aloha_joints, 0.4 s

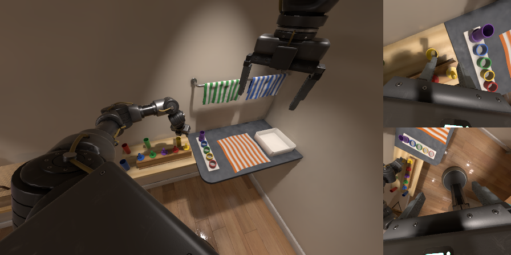R joints 144 -14 -110 67 -84 61 164, 454 55 618, 0 0 -100, 0 -100 0, 110. L joints 56 53 -64 92 -74 -35 133, 568 425 158, 33 10 -94, 27 -96 -1, 47. Torso joints 879. Base. Head 35 44. Camera 118 47 780, 60 41 -69, 57 -82 0
[0.985, 0.918, -1.109, 1.597, -1.286, -0.607, 2.316, 0.43, 2.511, -0.251, -1.928, 1.163, -1.465, 1.065, 2.866, 1.00, 0.879, 0.000, 0.000, 0.000, 0.603, 0.761]

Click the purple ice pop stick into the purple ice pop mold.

[0.865, 1.127, -1.110, 1.861, -1.227, -0.604, 2.418, 0.37, 2.511, -0.250, -1.927, 1.164, -1.465, 1.065, 2.866, 1.00, 0.879, 0.000, 0.000, 0.000, 0.603, 0.761]
